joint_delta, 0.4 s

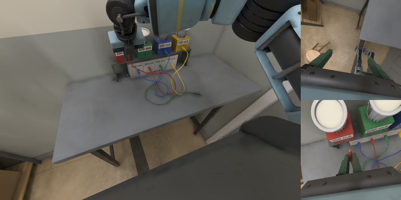R joints 143 19 -106 84 -92 74 -114, 640 -89 1022, 45 -3 -89, -3 -100 2, 11. L joints 19 120 43 119 -49 99 -134, 350 328 1135, 0 0 -100, 0 -100 0, 110. Torso joints 368. Base. Head -20 51. Camera 199 -26 1264, 59 -22 -78, -35 -94 0

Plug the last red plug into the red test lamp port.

R461465495442483472480489 L500499500500500500500500
